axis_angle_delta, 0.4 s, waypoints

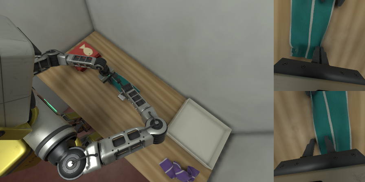R 417 -98 801, 6 20 -98, 100 -1 6, 34. L 425 45 797, 2 -23 -97, -100 5 -3, 3. Base. Camera 216 -298 1653, 31 17 -94, 64 -77 8

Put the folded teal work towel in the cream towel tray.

right position: 0.0 0.0 -0.4; rotation: -0.47 -0.88 0.02 0.2
left position: 0.0 0.0 -0.3; rotation: 0.04 1.00 -0.07 0.4; gripper: 0.4
base: 0.0 0.0 0.0
